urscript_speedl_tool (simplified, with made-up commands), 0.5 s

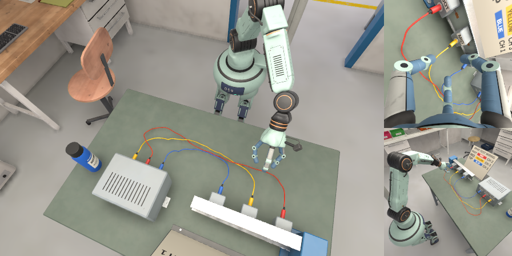R 227 823 296, -23 73 -64, -94 -33 -3, 56, tips 0 -36 147, 31 18 147, -32 18 147. Base. Camera 1005, -6 87 49, 100 7 0

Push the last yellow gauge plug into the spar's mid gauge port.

halt
